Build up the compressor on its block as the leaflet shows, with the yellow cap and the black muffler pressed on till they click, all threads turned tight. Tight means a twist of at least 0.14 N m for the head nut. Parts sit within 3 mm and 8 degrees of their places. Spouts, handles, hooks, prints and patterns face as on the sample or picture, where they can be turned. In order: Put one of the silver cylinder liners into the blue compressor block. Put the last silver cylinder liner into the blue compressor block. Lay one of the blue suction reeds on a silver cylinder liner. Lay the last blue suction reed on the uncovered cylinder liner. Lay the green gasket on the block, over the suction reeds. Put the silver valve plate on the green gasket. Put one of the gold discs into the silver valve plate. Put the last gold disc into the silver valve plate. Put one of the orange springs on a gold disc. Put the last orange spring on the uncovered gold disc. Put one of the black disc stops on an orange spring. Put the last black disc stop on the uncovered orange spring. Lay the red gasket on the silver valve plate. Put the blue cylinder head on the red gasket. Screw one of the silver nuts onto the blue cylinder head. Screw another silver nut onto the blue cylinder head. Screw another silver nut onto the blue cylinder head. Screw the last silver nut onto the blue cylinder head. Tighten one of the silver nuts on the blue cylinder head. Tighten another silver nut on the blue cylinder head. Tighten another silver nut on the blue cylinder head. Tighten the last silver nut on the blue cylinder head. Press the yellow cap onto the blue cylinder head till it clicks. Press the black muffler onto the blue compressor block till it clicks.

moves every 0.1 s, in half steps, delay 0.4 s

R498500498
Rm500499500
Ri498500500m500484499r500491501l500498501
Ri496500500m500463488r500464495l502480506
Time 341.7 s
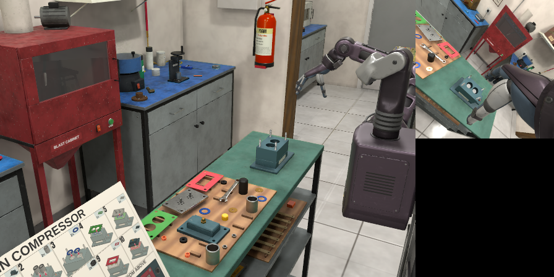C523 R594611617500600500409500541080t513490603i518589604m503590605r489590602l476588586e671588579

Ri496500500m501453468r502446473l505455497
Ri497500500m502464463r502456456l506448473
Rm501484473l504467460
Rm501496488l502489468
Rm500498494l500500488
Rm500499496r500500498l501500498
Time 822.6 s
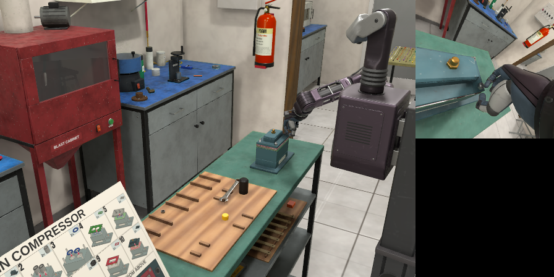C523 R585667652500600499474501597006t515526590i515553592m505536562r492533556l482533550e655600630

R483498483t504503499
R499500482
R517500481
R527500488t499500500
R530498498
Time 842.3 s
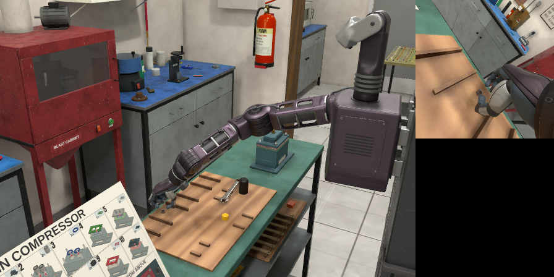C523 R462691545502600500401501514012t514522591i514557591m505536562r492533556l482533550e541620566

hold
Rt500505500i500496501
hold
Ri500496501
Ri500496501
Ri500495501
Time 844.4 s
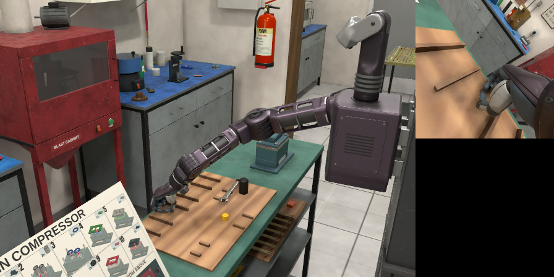C523 R462694545501600500401501514003t515527590i515549591m505536556r492533551l482533546e542621565

R566464564500524500500r500501499
R579470577500528500500
R584472581500530500500e556468590
R584472581500530498500e560468582
R586472580502532498500e561470574
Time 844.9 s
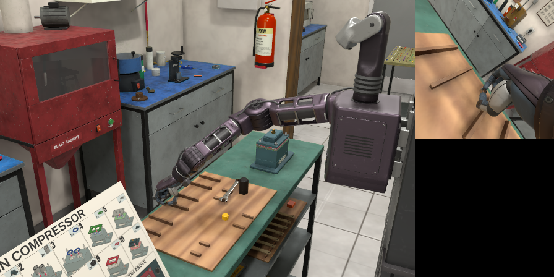C523 R468686550501600500402501522003t514527590i515549592m505537554r492534549l482534544e545613578

R586470582502532498500e569474572
R586472582500532498500e575476567
R586472582500532498500e574476559
R586472580502530498500e576476553
R584472581502530500500e581482549
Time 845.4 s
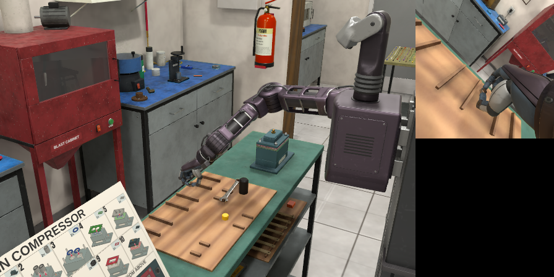C523 R488679570501600500411501546003t514527590i516549592m505537554r492535549l482534544e560606599

R584470583500532500500e587484544
R584470583500532498500e589484538
R586472580500532498500e588484532
R584472581502530498500e592488528
R584472581502530500500
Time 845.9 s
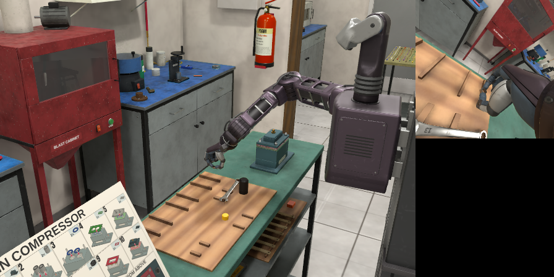C523 R509672591500600500427500568003t514527590i516549592m505537554r492535549l482534544e581601612

R584472581500530500500
R586472580500532500500
R584470581500532498500
R579474577502530498500
R573478571502528498500
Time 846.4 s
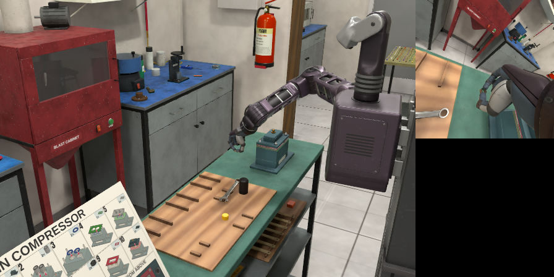C523 R530665612500600500448500585003t514527590i516549592m505537554r492535549l482534544e605598618

R556492554502520500500
R530514528500512500500
R509524507
hold
R498504498
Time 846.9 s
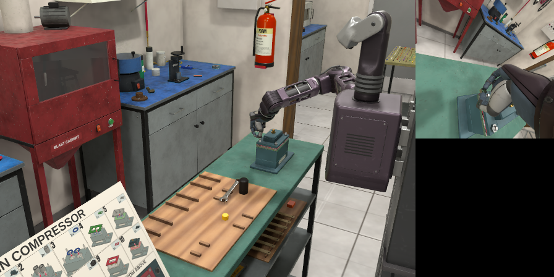C523 R550659632501600500471501596003t514527590i516549592m505537554r492535549l482534544e624599617

hold
hold
hold
hold
hold
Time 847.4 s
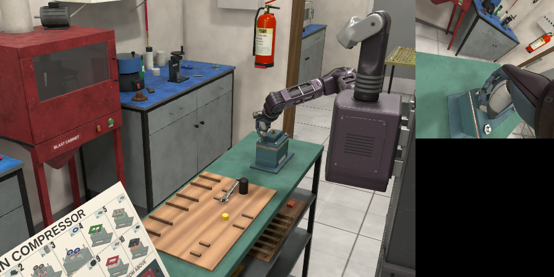C523 R553662634501600499474501597003t514527590i516549592m505537554r492535549l482534544e624599617

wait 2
R500500498
R500506500
R500510500
R500512500
R500510498
R500510498500500502500
R500512498
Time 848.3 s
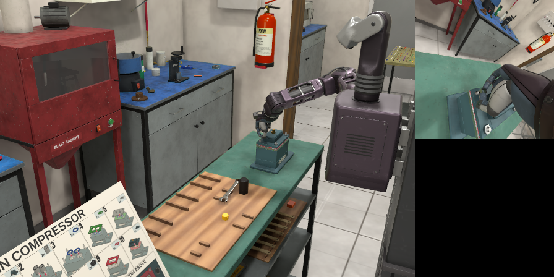C523 R553663634501600499474501597003t514527590i516549592m505537554r492535549l482534544e624599617

R500512498
Re496496502
hold
hold
R500500498
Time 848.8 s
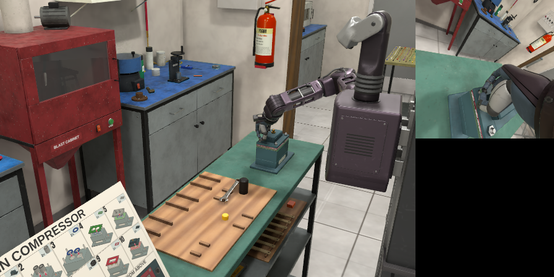C523 R553666634500600499474501597003t514527590i516548591m505537554r492535549l482534544e624600618

Rt501503499r500501499
R496498496t500502500i500498499
R490498495500500498500t500499500i500501500r500499500
R491500489500498496500t500498500i500502500r500499501
R501500484501498492500
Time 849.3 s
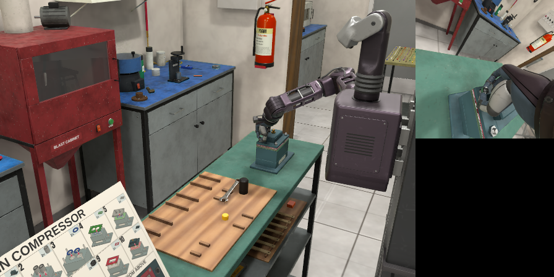C523 R553666635500600499474501597003t514527590i516549591m505537554r492535549l482534544e623599618

R513500487503500492500
R524500496503500490500t500501500
R526502506503500490500t500501500
R517500513503500490500i500496499
R499500516503502492500i500497499
